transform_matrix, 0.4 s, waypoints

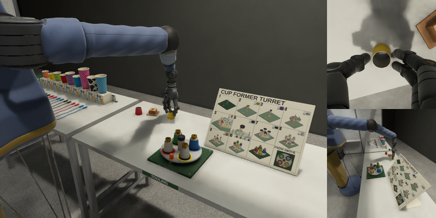R 970 -153 48, -1 0 -100, 41 91 0, 49, tips 0 -36 177, 15 35 178, -15 35 178. Base. Camera -248 -944 710, 75 53 -40, 57 -82 -2
matrix: -0.913 0.407 -0.005 0.970 0.407 0.913 0.000 -0.153 0.005 -0.002 -1.000 0.048; gripper: 0.049; thumb: 0.000 -0.036 0.177; index: 0.015 0.035 0.178; middle: -0.015 0.035 0.178
base: 0.000 0.000 0.000

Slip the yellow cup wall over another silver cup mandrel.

matrix: -0.919 0.395 -0.005 0.970 0.395 0.919 0.000 -0.153 0.005 -0.002 -1.000 0.044; gripper: 0.046; thumb: 0.000 -0.034 0.177; index: 0.015 0.032 0.178; middle: -0.015 0.032 0.178
